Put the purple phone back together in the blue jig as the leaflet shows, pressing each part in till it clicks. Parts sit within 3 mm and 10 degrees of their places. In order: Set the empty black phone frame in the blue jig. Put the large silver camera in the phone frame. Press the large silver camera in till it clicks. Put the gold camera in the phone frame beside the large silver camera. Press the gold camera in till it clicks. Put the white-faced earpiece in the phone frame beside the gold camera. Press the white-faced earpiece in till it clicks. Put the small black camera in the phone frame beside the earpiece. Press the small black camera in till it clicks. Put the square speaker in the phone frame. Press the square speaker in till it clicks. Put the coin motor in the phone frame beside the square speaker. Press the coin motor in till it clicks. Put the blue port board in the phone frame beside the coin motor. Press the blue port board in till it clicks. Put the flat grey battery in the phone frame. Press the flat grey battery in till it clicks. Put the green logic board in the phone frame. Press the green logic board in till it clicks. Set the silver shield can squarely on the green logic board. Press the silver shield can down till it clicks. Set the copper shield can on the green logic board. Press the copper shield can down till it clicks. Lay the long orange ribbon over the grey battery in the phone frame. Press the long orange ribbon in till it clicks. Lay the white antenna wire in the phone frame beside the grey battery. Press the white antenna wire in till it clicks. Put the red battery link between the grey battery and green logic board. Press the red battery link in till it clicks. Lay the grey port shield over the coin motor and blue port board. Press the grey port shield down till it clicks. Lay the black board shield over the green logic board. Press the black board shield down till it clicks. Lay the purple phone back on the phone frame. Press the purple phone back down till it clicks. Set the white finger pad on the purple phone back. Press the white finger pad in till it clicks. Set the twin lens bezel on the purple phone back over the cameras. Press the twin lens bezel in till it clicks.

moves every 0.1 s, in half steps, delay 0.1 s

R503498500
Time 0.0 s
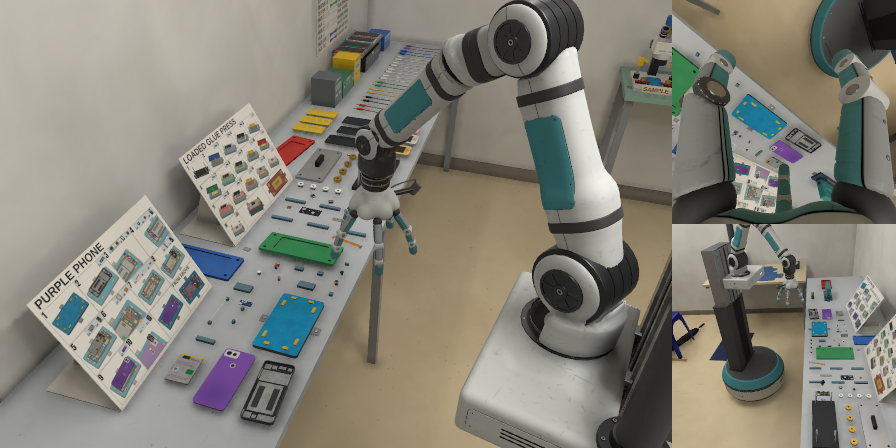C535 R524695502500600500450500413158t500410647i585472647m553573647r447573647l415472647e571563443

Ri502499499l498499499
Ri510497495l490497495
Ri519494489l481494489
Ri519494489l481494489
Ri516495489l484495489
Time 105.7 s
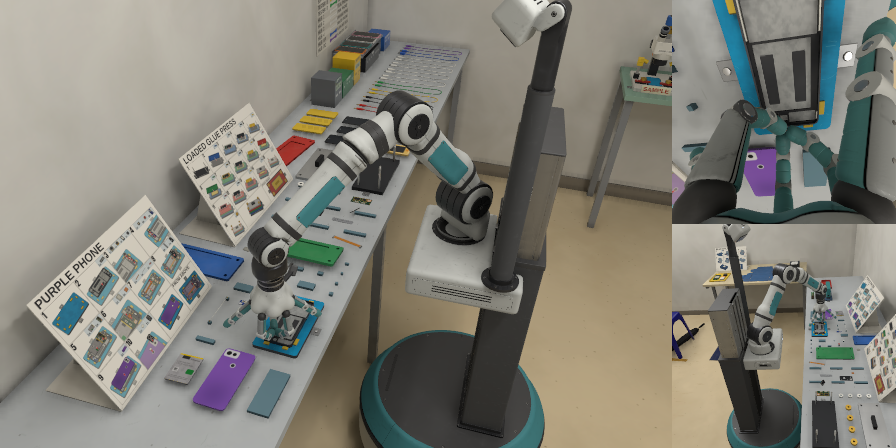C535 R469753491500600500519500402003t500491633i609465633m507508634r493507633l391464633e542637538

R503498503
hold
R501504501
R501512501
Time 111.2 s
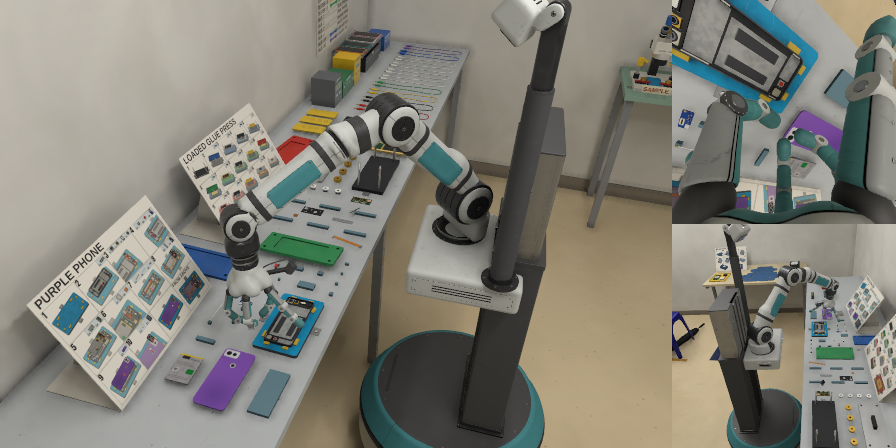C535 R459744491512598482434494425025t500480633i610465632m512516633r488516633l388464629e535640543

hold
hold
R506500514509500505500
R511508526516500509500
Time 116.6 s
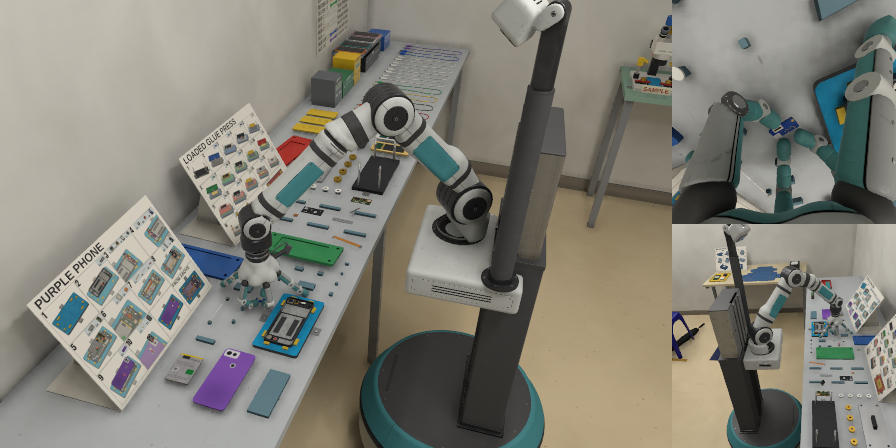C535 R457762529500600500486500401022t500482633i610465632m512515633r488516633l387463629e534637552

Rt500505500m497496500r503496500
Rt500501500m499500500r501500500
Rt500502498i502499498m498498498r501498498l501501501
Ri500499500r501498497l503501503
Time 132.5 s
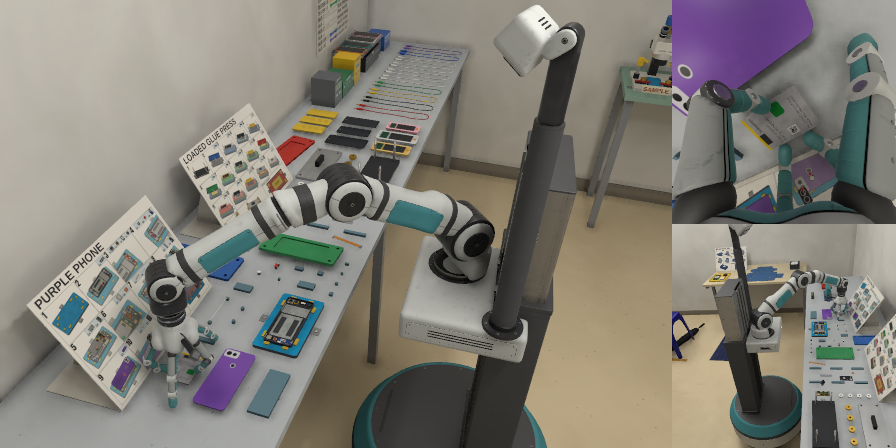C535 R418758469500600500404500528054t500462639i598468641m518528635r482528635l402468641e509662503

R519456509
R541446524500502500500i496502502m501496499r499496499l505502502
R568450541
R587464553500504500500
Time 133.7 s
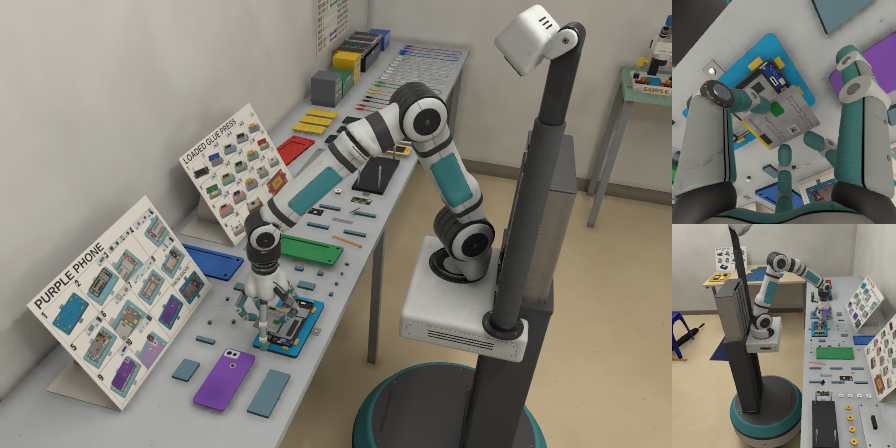C535 R467746499499600500405499532054t500462639i589471645m519528635r481528635l411471645e546625520

R535524521
R517522511
hold
hold
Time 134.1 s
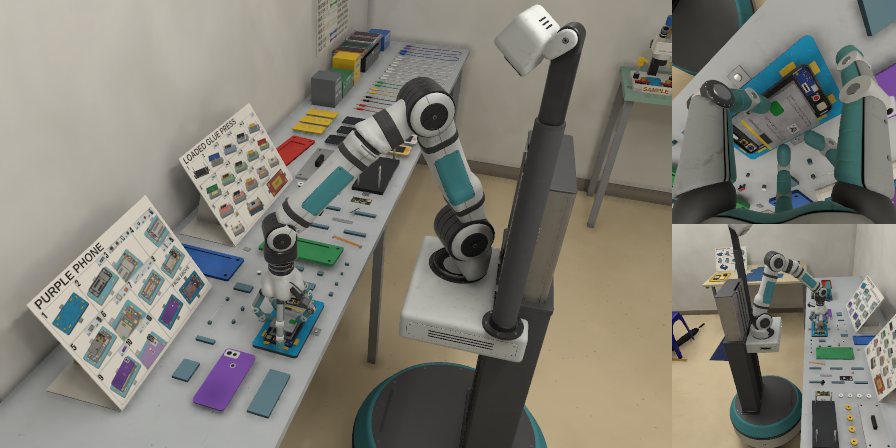C535 R474751503500600500406500533054t500462639i589471645m520527635r480527635l411471645e550623522

hold
hold
R499508501
R496518504
R497518503
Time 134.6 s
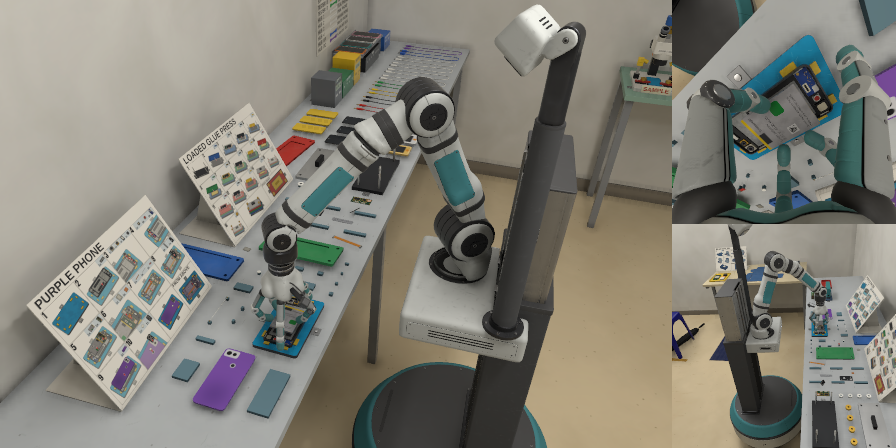C535 R473752503500600500406500533054t500462639i589471645m520527635r480527635l411471645e549623522

R499512501
R501506501
hold
hold
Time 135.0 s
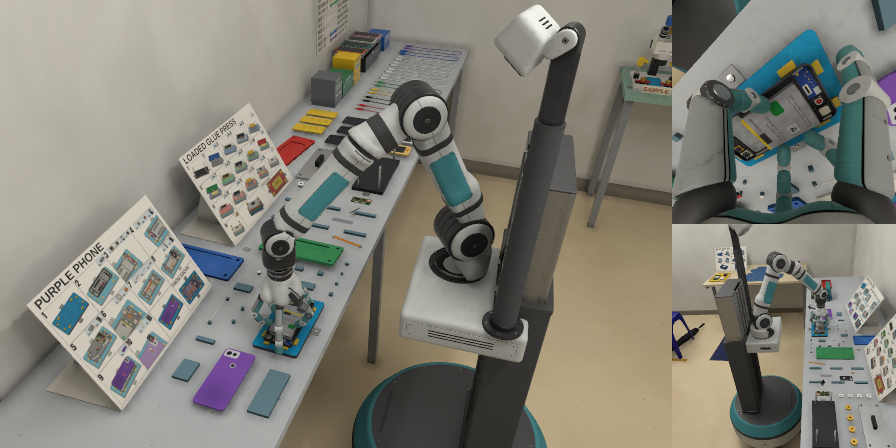C535 R473755503500600500406500533054t500462639i589471645m520527635r480527635l411471645e546624521

Rt500504498m500498499r500498499
Rt500501500m500499500r500499500
Rt500499501m500501501r500501501
Rm501501502r499501502
Rt500498502m501502502r499502502
Rt500497503i510497495m503504505r497504505l490497495
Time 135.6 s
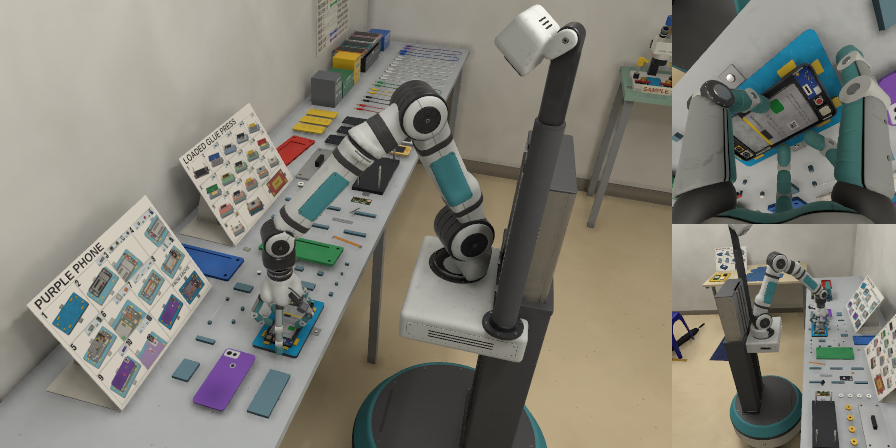C535 R473755503500600500406500533056t500461640i589471645m520528636r480528636l411471645e546624521

Rt500497504i513496492m504505507r496505507l487496492
Ri517495489
Ri515496489l485495488
Rt500501500i511496491r499502502
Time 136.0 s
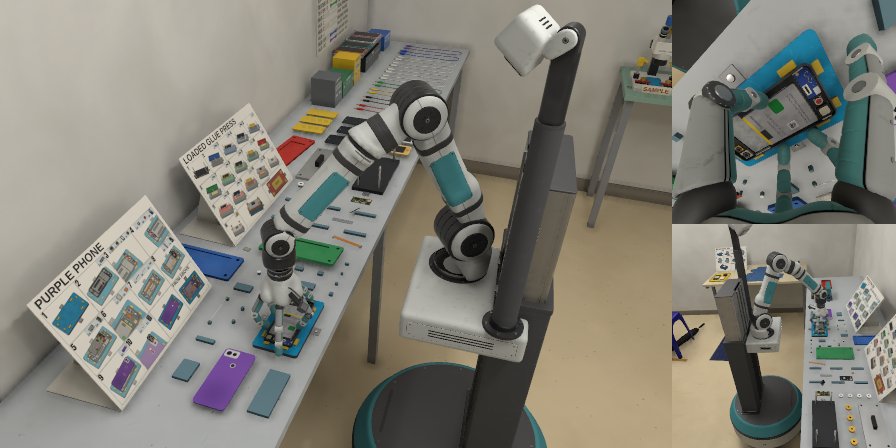C535 R473755503500600500406500533066t500458644i600467639m524533643r477532642l400468640e546624521

Ri507498494
Rr498503502l495498496
hold
Rr498504502
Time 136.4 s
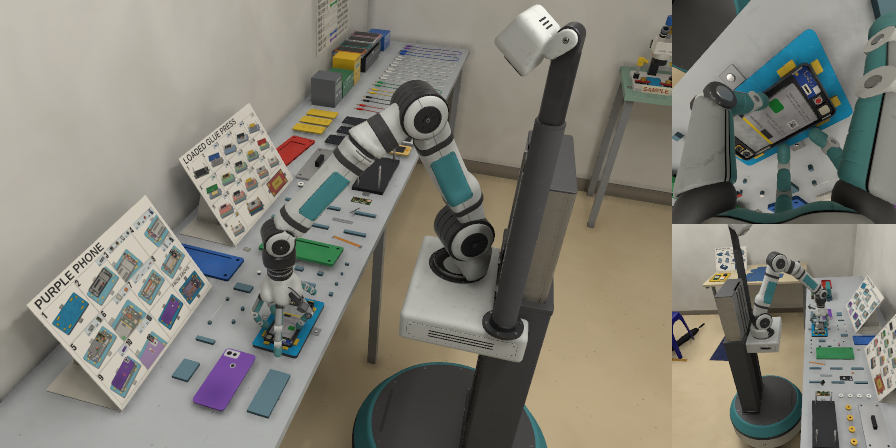C535 R473755503500600500406500533065t500459644i611464630m524534644r477532643l389464630e547624521

hold
Rr499502501
R500492503t500499500r500499499
R493480505
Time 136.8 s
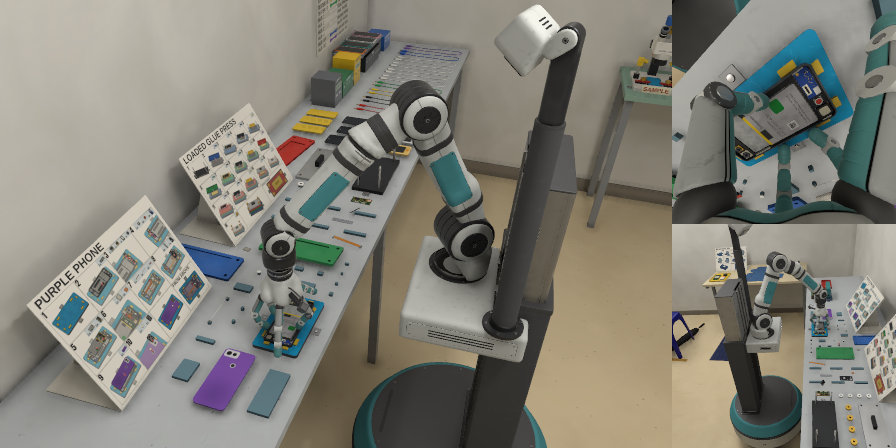C535 R473755503500600500406500533068t500459643i612464630m524534644r475535645l387463629e546624521

R482478508502502504500
R469486513505502510500
R468498514503500511500
R478508510502500510500
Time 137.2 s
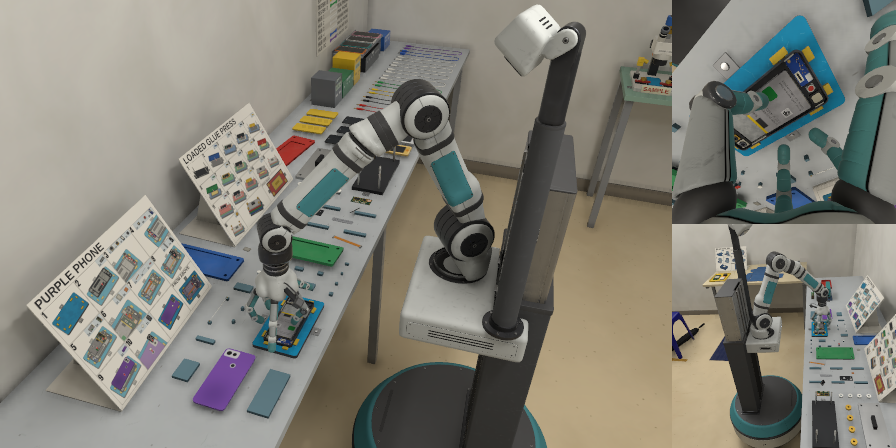C535 R468752505497600502406497534067t500458644i612464630m524534644r475534644l387463629e547624522

R489518506502500507500
R499526504
R501526501
R501534501501500501500
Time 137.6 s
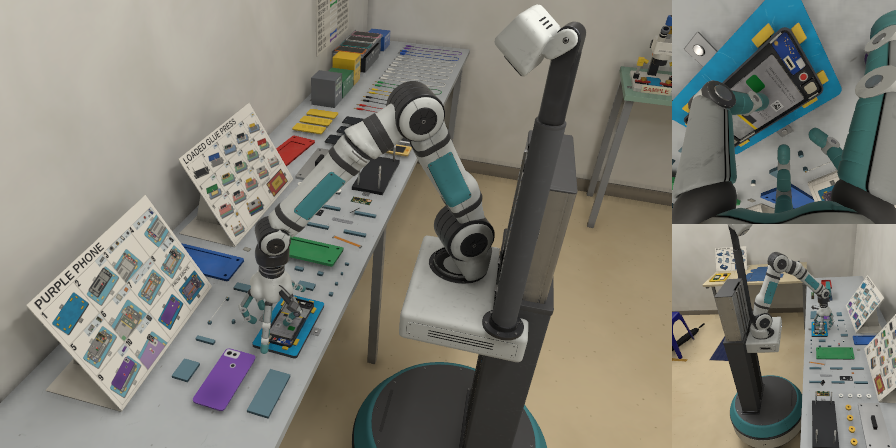C535 R465754506493600502406492533067t500459642i612464630m524534644r475534644l387463629e544625521

R500534503t500498503
hold
R496514504t500495506
R496486504t500494507
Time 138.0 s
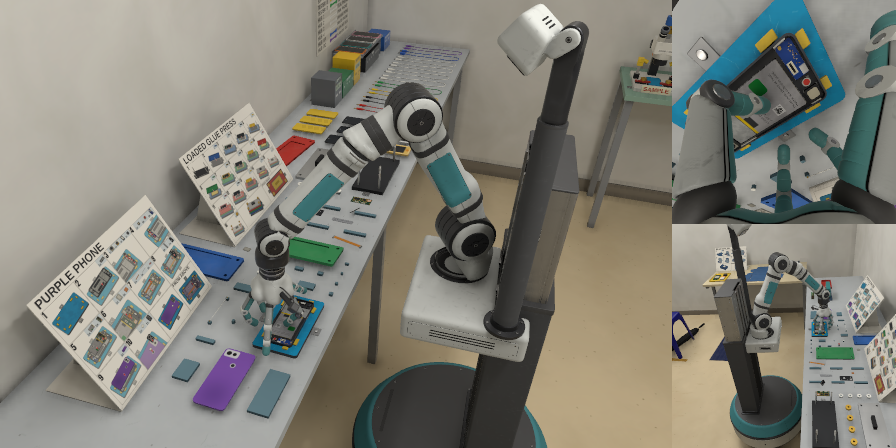C535 R466756505495600502406495533065t500462639i612464630m524534644r475534644l387463629e543626521

R497476506t500493506
R502482504t500496502
Rt500501499
R503496500t500503498
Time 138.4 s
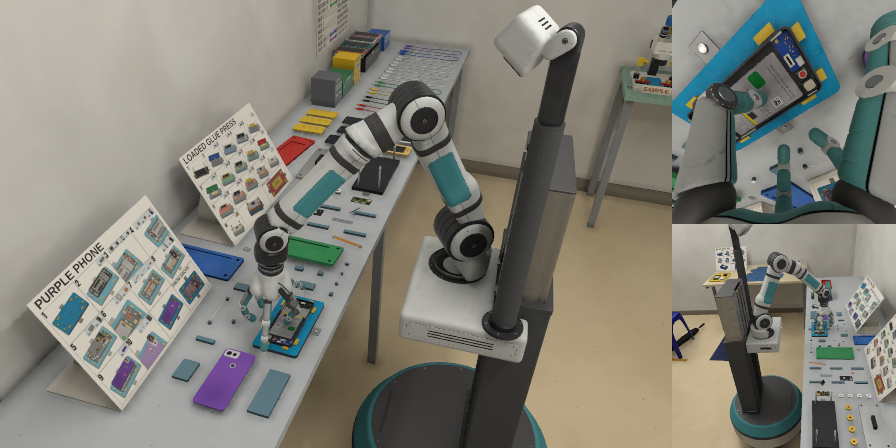C535 R465753506493600503406492533069t500456646i612464630m524534644r475534644l387463629e546625522

Rt500503498
R503486506t500503497m498497496r502497496
R505464515500502500500t500505493m496494492r504494492
R510442534497504497500t500508490m494492490r506492490
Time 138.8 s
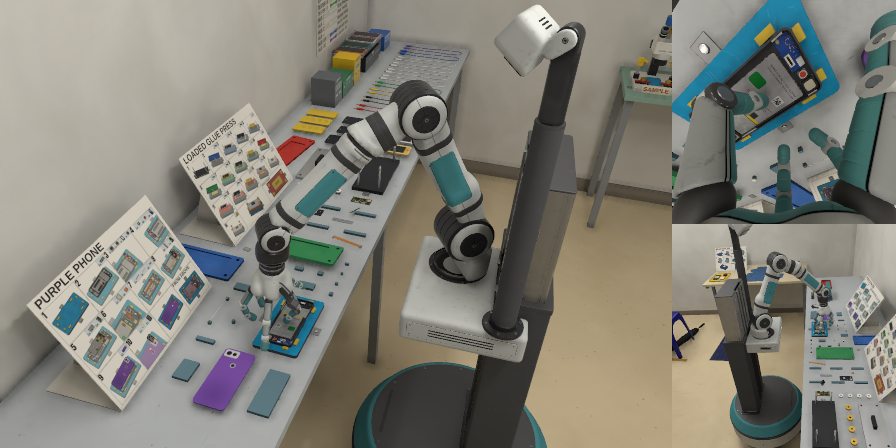C535 R465752506492600503406491533066t500459644i612464630m524533643r476533643l387463629e547624522

R517424556497506494500t500510490m494492492r506492492
R522418580498508493500t500507495m498497496r503497496
R526420596498510493500t500500499m498498498r502497498
R531430609497512494500
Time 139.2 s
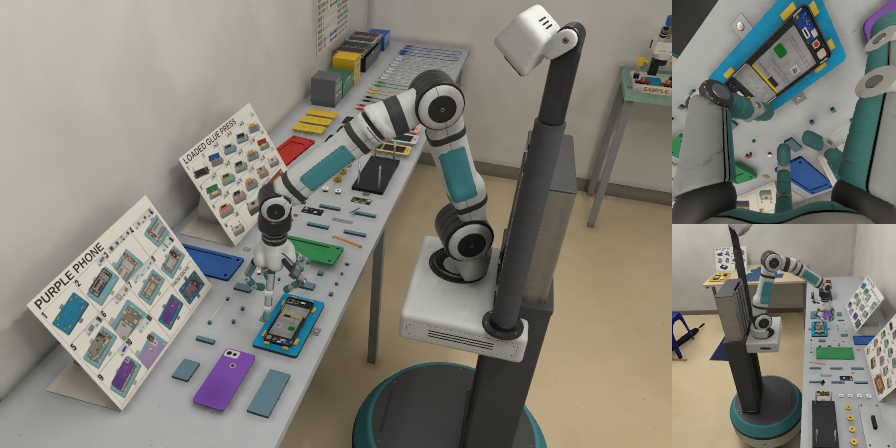C535 R468737518495600502407495537045t500469633i612464630m518524633r482524633l387463629e557620527

R534446620498512496500t500499499m499499500
R536462624500514494500t500502499
R536474627501514496500t500504499
R536484630501514499500t500500501m499499499r501499499
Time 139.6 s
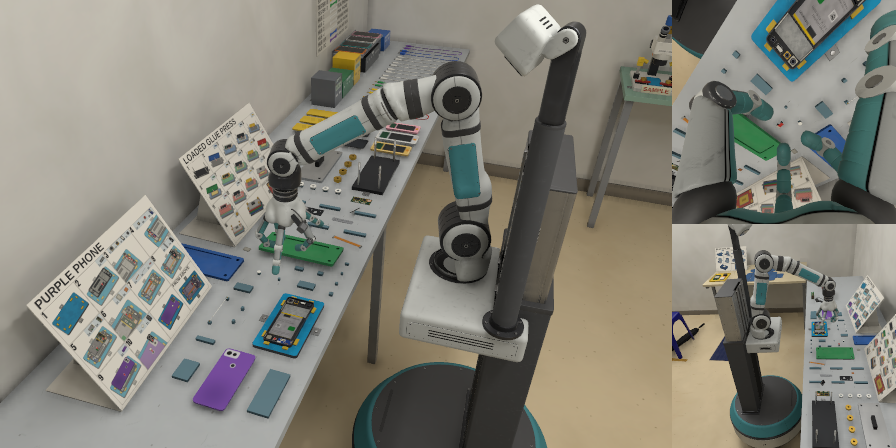C535 R474724543499600500411499546044t500468633i612464630m517524633r483523632l387463629e566618532

R537490631501514499500t500504498i497501502m497495497r504496497l502501502
R537496631501514499500t500501500i501499499m500499500r500500501l500500499
R536500633501514499500t500503498i501500500m499498499r501499500l500501500
R536500633501514499500t500500501i502499498m502502502r498502502l498500498
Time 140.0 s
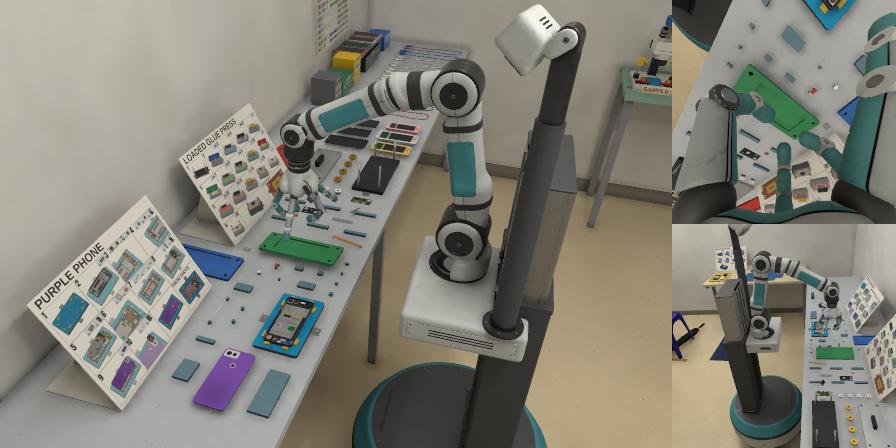C535 R482722571500600499417500555037t500472632i610464631m515521631r485521631l389464631e568618535

R537500631503514500500m501502501
R537502631503514500500i500500499
R536502633503514500500i502499498
R536504633501514499500i502499498
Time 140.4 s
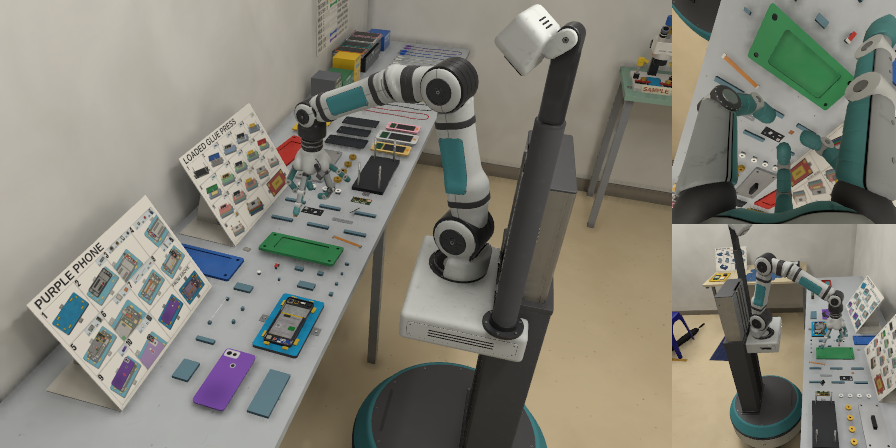C535 R489722599500600500423500564040t500472633i609465632m516523633r483523633l387464629e564619543

R536504633501514499500
R537508631501514501500i504499496
R537510631501514501500i504499496
R534516623503514500500
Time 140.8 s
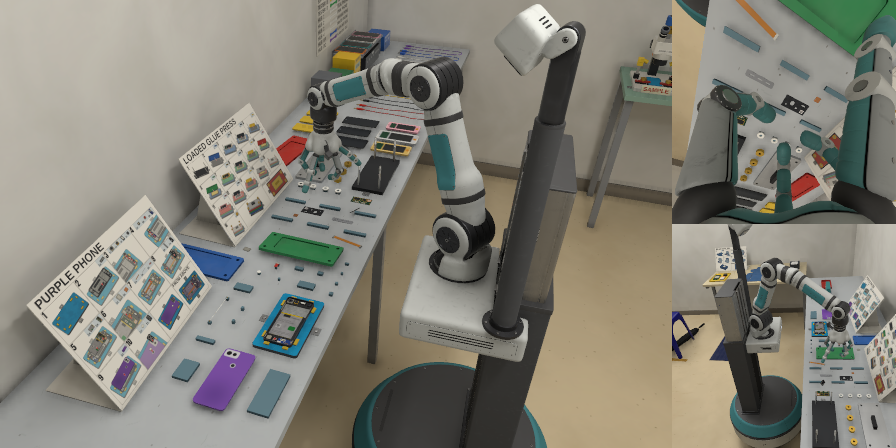C535 R496723628500600499430500571041t500471633i609464633m517523633r483523633l387464629e559624556

R531522609503512500500
R524526584503508500500
R515528552501506499500
R507522525
